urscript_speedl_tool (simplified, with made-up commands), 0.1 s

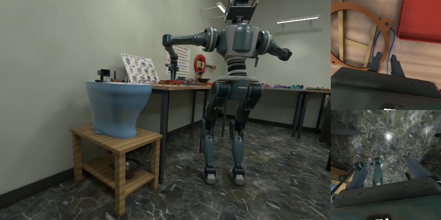R 828 -177 1699, 0 100 -1, 100 0 3, 110. L 77 -13 1704, 0 100 -1, 70 0 71, 28. Base. Camera 846, 1 18 98, 100 -5 0

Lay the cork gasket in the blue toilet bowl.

right: speedl(in_tool([0.000, 0.000, 0.000, 0.00, 0.00, 0.00]), a=5)
right: rq_move(0)
left: speedl(in_tool([-0.001, 0.007, 0.083, 0.00, 0.00, 0.00]), a=5)
left: rq_move(200)
set_base([0.000, 0.000, 0.00])
